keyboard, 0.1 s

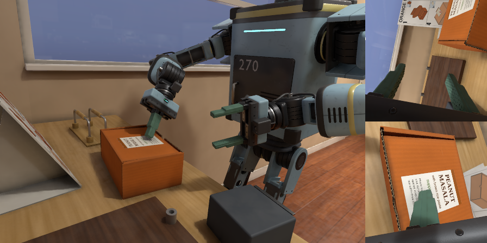R -80 235 627, -23 76 -60, -72 -55 -42, 0. L 92 169 501, -93 20 -29, 17 98 12, 70. Base. Camera 346, 2 29 96, 100 -7 0

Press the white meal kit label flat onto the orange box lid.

R> a3 r12 w14 z22
